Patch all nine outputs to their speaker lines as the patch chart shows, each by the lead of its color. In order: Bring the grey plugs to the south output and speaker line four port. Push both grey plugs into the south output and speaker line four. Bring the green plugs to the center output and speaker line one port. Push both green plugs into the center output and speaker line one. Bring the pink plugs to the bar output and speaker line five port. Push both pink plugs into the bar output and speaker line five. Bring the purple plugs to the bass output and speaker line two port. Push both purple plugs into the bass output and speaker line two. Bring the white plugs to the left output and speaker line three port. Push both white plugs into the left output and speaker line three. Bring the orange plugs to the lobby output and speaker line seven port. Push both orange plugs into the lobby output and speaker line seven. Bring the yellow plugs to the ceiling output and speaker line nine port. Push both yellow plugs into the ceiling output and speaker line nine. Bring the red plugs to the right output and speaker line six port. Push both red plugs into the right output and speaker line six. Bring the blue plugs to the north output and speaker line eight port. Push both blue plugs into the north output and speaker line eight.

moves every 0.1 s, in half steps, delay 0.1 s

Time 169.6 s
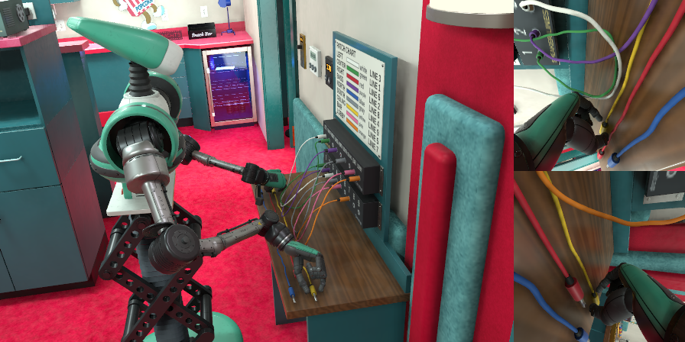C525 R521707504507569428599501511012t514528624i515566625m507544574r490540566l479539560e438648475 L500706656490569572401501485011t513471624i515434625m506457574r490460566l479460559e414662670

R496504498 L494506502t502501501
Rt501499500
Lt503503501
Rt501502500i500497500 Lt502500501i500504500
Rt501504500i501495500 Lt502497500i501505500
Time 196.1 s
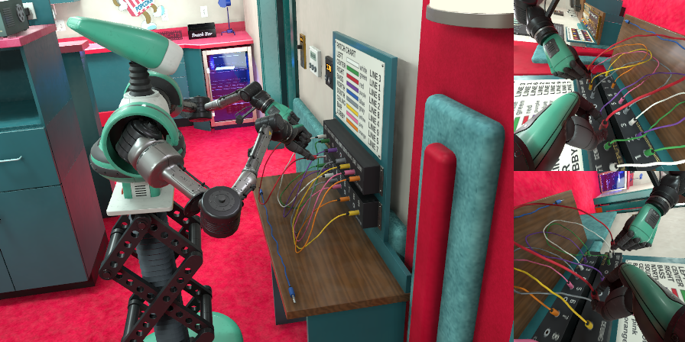C525 R531640585570572506490501599001t515536624i517559626m506545563r490543556l478542551e469630485 L525639622568572515479499598001t515464624i517441626m507455563r490457556l478458551e434630693

R545524537502488499500 L551524482498512501500
R541536520 L543530495
R532550507 L533528501499502498500
R520556501 L521522503t502488496i500512496
R511560501500500500500t503513496i501487496 L513514502t502490497i500511497
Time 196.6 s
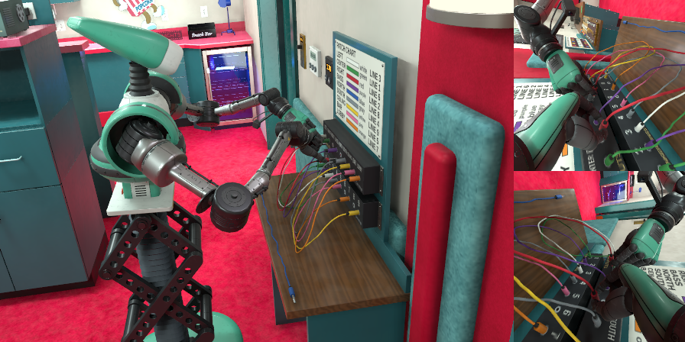C525 R540651591569571510485500599001t515536624i517559626m506545563r490543556l478542551e471633492 L536646620568572510485500599002t515464624i517441626m507455563r490457556l478458551e439633688

R507560499t503509497i500491497 L507508502t502494498i500506498
R503560497t501507498m500500501r500500501l501500501 L504504502i501507498m500500501r500500501l501500501
R499558496t500507498
R501552492m500500502r500499501 Lm500500502
R501544489r500499501
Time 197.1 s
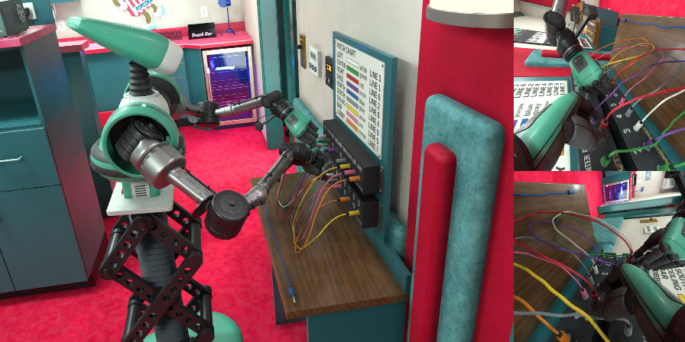C525 R541666590569571511485500599002t515535624i516559626m506545564r490543557l478542552e468638492 L537647620568572510485500599002t516465624i516441626m507455564r490457557l478458552e439634687

R503538485
R503530482
R501526483
R500522484
R501516489
